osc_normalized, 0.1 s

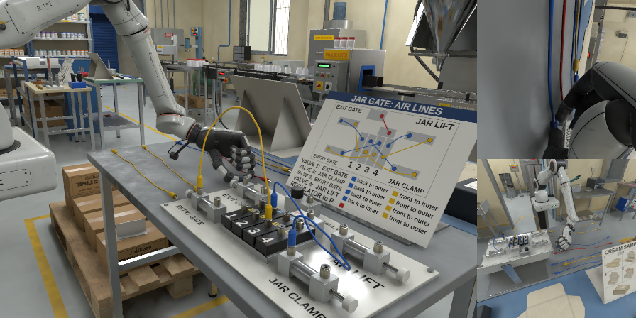R 694 -78 7, -6 -82 -57, 100 -8 0, 0, tips 24 52 154, 26 80 156, 9 61 101, -14 57 90, -30 56 81. Base. Camera -2 -849 390, 63 72 -29, 76 -65 2

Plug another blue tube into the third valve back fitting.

[-0.001, -0.001, 0.012, 0.000, 0.000, 0.000, 1.00, 0.005, 0.006, 0.004, 0.000, 0.000, 0.000, 0.000, -0.004, -0.012, 0.001, -0.001, -0.009, 0.002, 0.000, -0.008, 0.000, 0.000, 0.000]
